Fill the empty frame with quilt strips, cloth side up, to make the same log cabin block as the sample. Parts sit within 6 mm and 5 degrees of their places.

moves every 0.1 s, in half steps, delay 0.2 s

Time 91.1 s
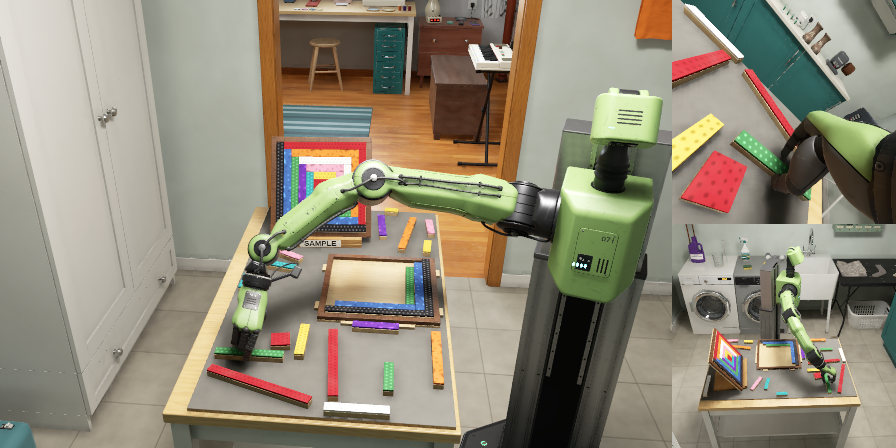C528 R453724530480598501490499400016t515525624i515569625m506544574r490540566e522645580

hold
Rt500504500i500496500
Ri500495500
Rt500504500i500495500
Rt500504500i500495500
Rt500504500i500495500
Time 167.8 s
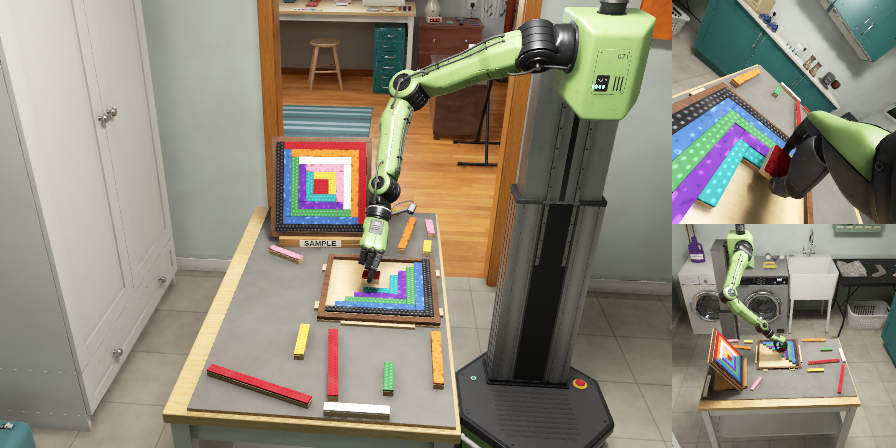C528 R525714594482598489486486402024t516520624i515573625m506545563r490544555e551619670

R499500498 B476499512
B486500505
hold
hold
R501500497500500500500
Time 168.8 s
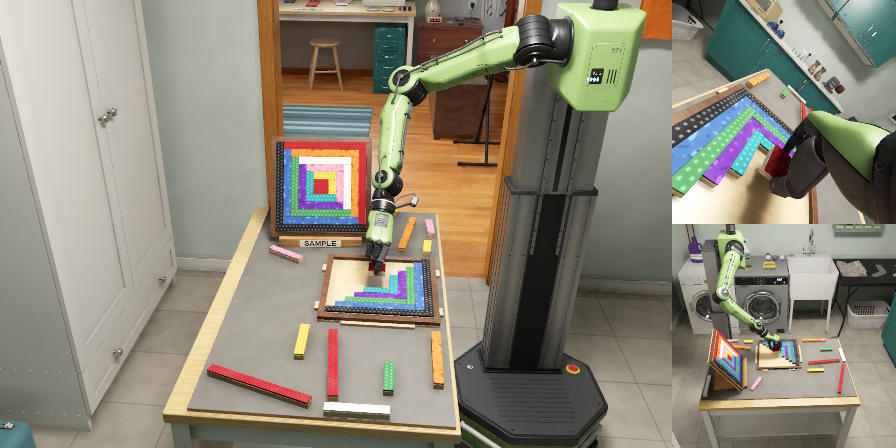C528 R528714601483598488490486401024t516520624i515573625m506545563r490544555e552619681

hold
hold
R499510498497500502500
R499524496493498504500
R501532497491498504500
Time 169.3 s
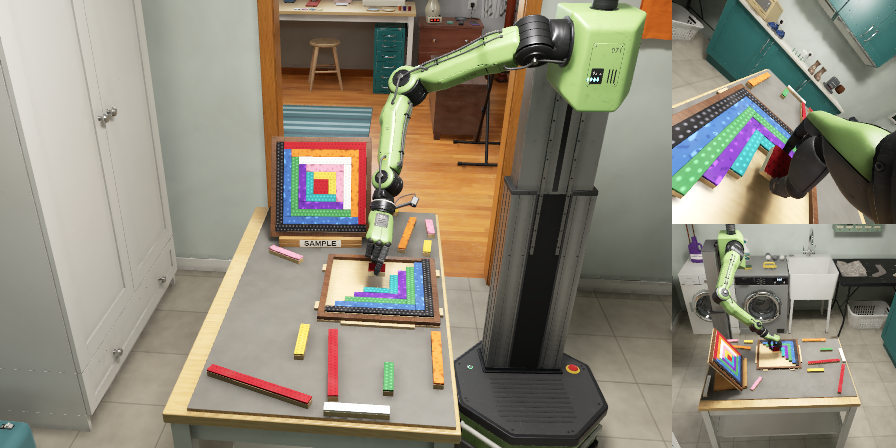C528 R528714601482598488491486401024t515520624i515573625m506545563r490544555e552619681

R503532498492500503500
R504522492494500502500
R506510487493500500500
R506504487
R508502490498500501500
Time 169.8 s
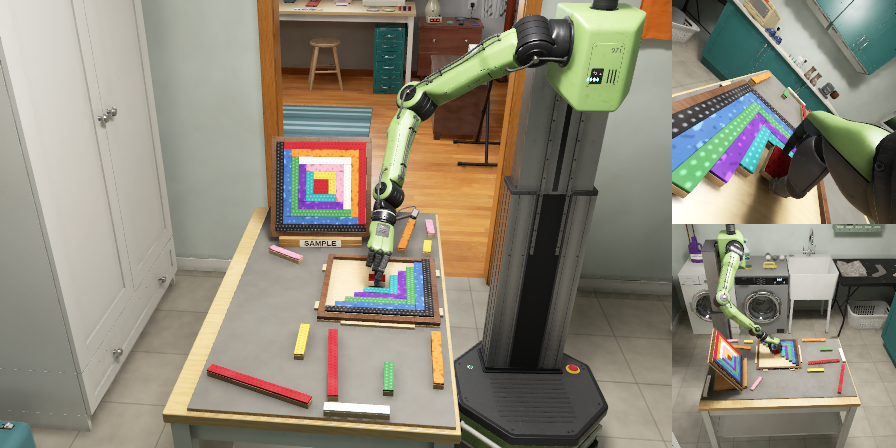C528 R529721599480596481492479403024t515520624i515573625m506545563r490544555e558630682

R510500493
R512500497
hold
R501500502
hold
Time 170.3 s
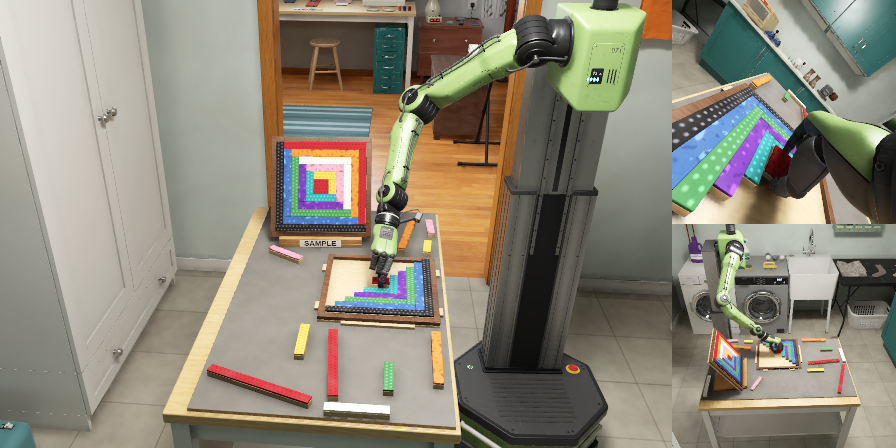C528 R531722597480596480492478403024t515520624i515573625m506545563r490544555e560632682

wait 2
Rt500509499i501491499
Rt501500500i500499500
Rt500499500i500501500
Rt500497500i500503500
Rt500497500i500504500
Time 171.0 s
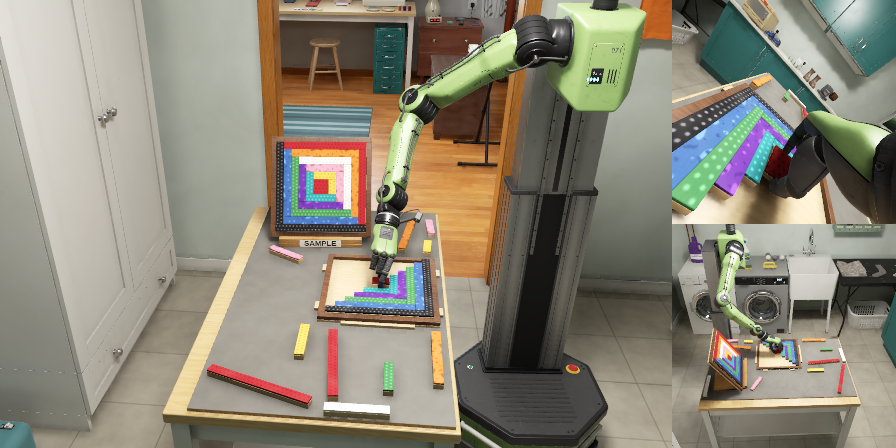C528 R531722598480596480492478403026t515518625i515574625m506545563r490544555e560632682

Rt500495500i500505500m500499503r500499503
Rt500497500m500500506r500497506
Rm500498507r500497506
Rm500500506r500498506
Rm500500505r500500505
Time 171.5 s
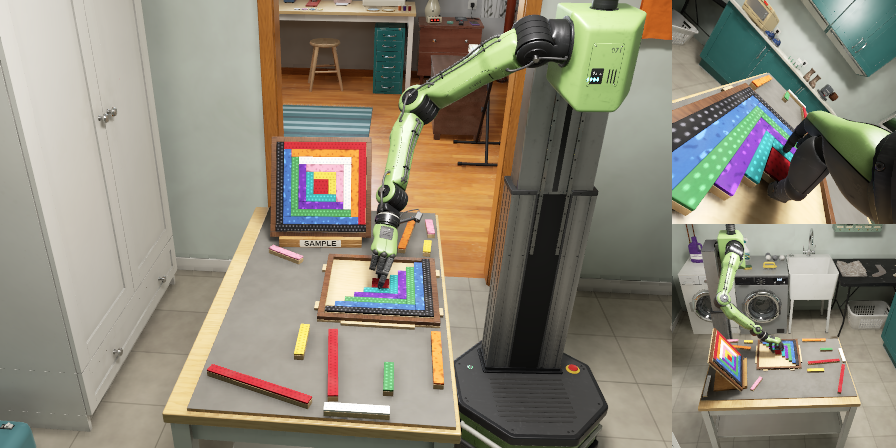C528 R531722598480596480492478403033t515514625i514579625m506544566r490542558e560632682

R500494500502500499500r500500504
R500482500503500498500m500500502
R500474500504500499500m500500501
R500472500506500498500m500500501
R502478499
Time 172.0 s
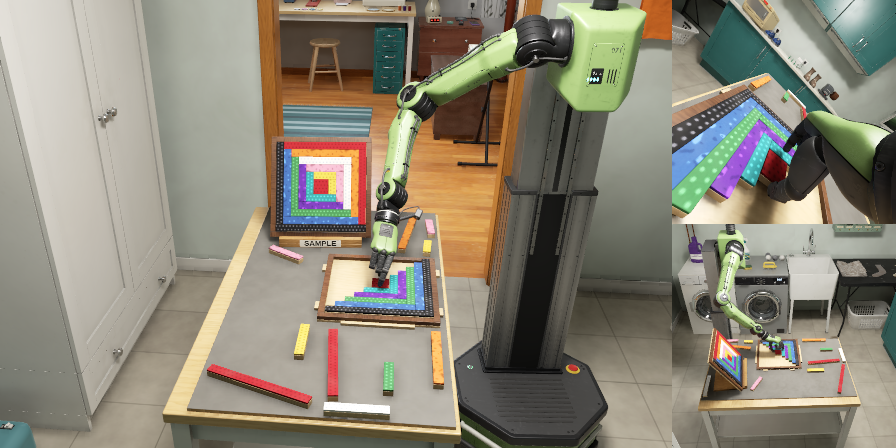C528 R531720598480596480492479403033t515513624i514580625m506544573r490540566e559630682

R502490499502500499500
hold
hold
R514498517506494501500t500504500i500496500
R529498536514488503500t500508500i500492500
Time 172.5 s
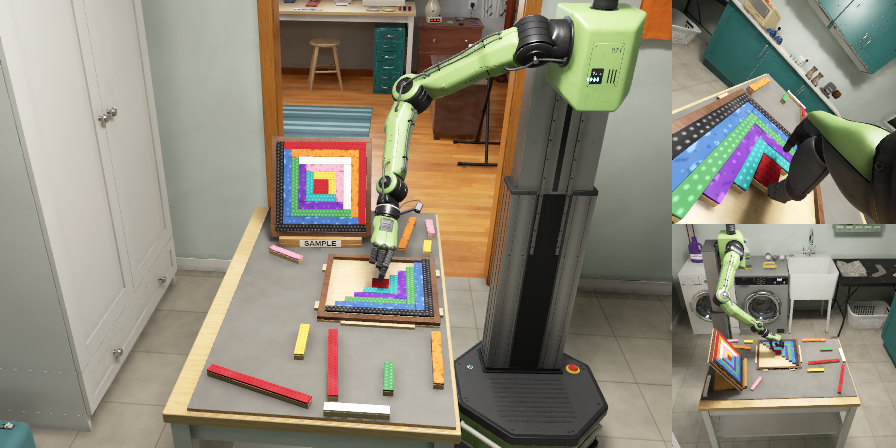C528 R531715597481597483492482402033t515513624i514580625m506544574r490540566e555624682

R543498551521486503500t500506500i501495500m500500499
R555500565526484502500t500502500m500500501
R557500568527484501500t500504500i500495500m500500501
R552500564524486501500i500496500m500500501
R540500550519490500500t500505500i500496500
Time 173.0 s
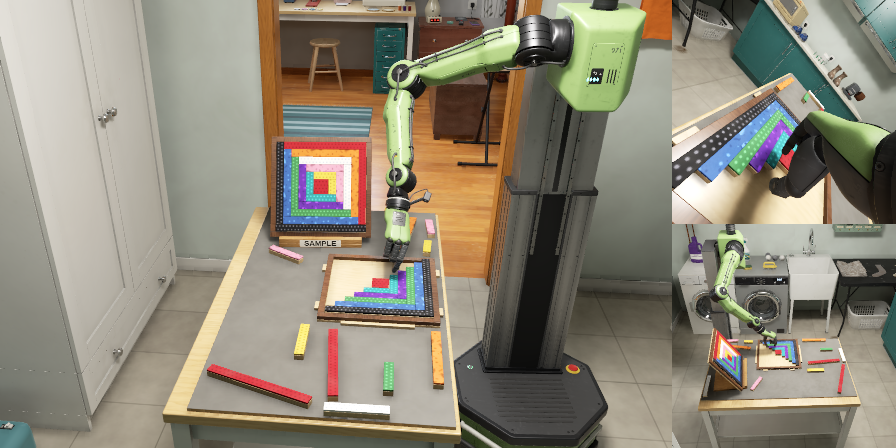C528 R541716610480598498504499400024t515519625i515574625m506543574r490540566e551615684

R526500533512494499500t500505499i500495499m500500499
R513498516t501511498i501489498m500500497r500500497
R503498505503500501500t500503499i500497499m500500499r501500500
Rt501507499i501494499m500500498r500500498
Rt499495501i499506501m500500502r500500502
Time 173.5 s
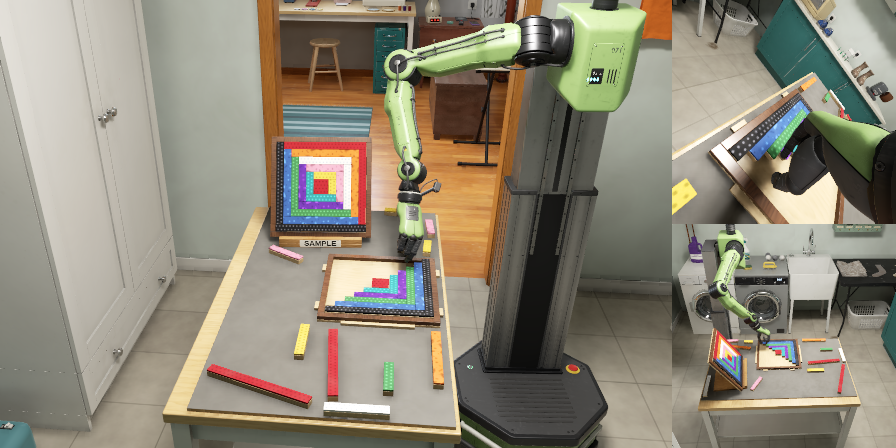C528 R549716620480598509510511401009t516529623i516564624m506543573r490540564e548608684

B499500499
Rt499494501 B492500493
B479500480
R500500507 B465501467
R499498513 B454502456
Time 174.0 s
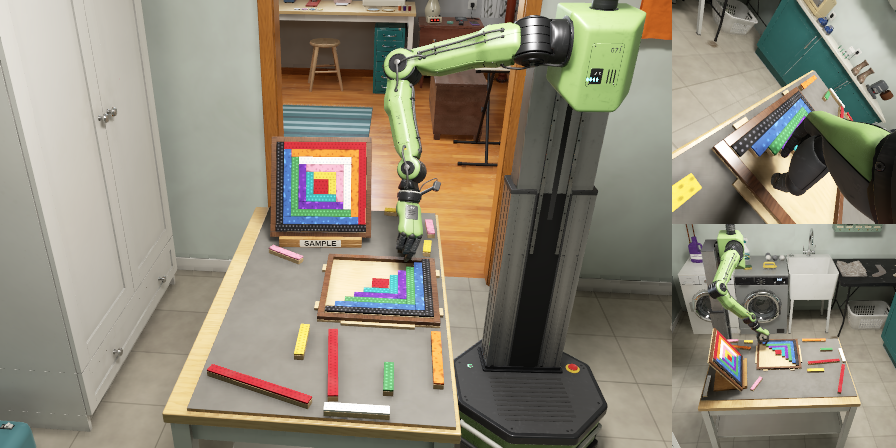C528 R548716624480598510508512401015t515525624i515569625m506543574r490540566e548607685

B446502449
B442503447
B443503447
B449502453
B459502462
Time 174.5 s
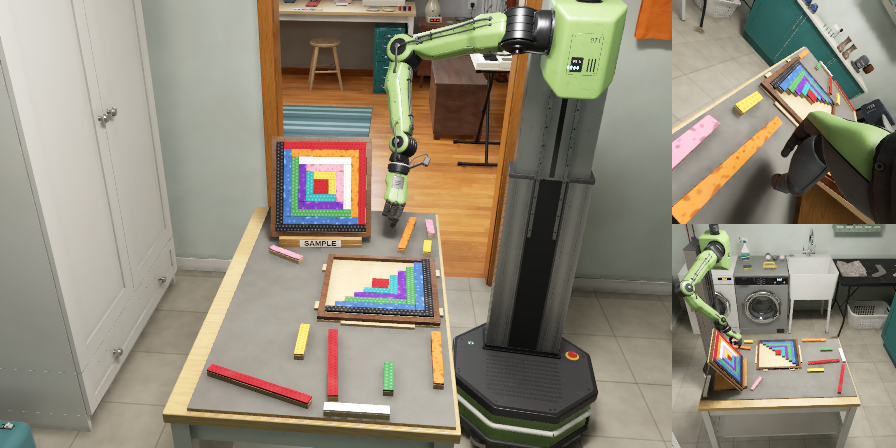C528 R544716676482598513490511401016t515525624i515569625m506543574r490540566e554607731

B471501472
B485501486
R499500491
hold
hold
